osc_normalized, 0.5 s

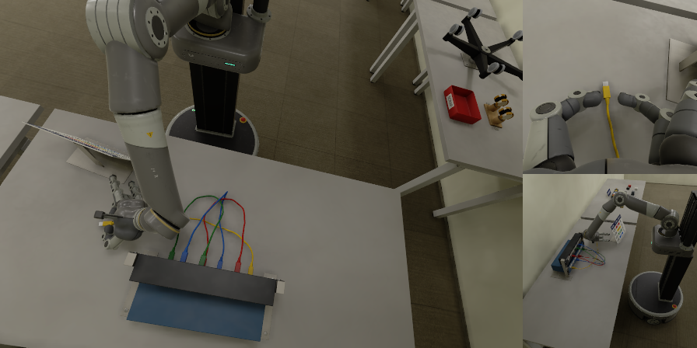R 678 -180 40, -2 -75 -67, -100 -5 8, 25, tips 0 -25 158, 30 125 157, 0 23 160, -30 124 157. Base. Camera 801 163 820, -42 12 -90, -11 98 18

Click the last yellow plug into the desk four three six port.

[0.002, -0.072, -0.159, -0.004, 0.039, -0.003, 0.68, 0.000, 0.000, 0.000, 0.000, 0.000, 0.000, 0.000, 0.000, 0.000, 0.000, 0.000, 0.000, 0.000, 0.000, 0.000]
